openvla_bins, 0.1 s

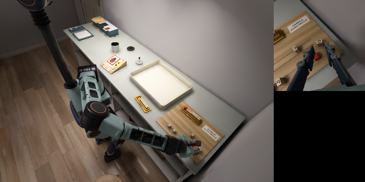R 336 328 825, 67 33 67, 26 74 -62, 30. Base. Camera 1714, 3 -66 -75

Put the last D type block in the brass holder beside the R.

128 128 128 128 128 128 56 128 128 128
